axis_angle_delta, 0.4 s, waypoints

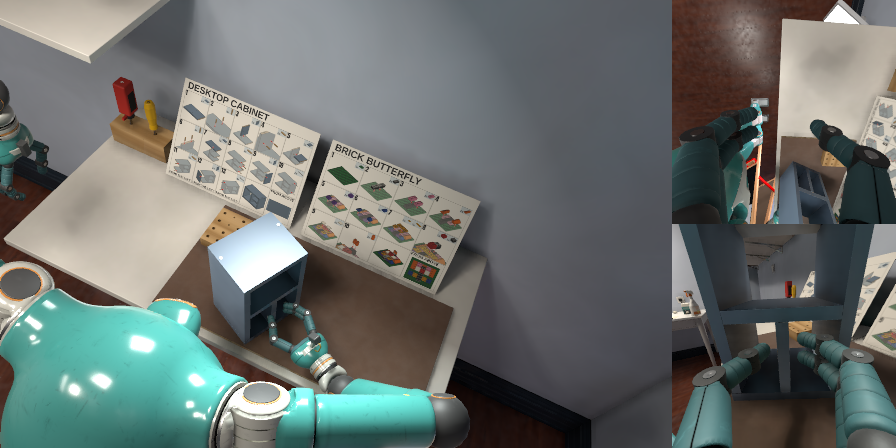R 340 -139 113, 44 90 -1, 90 -44 1, 30, tips 0 -24 145, 12 23 146, -12 23 146. L 271 430 349, 0 1 -100, 100 0 0, 58, tips 0 38 145, 12 -37 147, -12 -37 147. Base. Camera -191 -340 1284, 58 13 -80, 39 -91 13

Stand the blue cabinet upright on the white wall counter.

right position: 3.6 7.5 0.0; rotation: -0.46 0.32 -0.83 0.2; thumb: 0.0 0.0 -0.1; index: 0.0 0.1 0.0; middle: 0.0 0.1 0.0
left position: 0.0 0.0 0.0; gripper: 5.7; thumb: 0.0 0.0 0.0; index: 0.0 0.0 0.0; middle: 0.0 0.0 0.0
base: 0.0 0.0 0.0
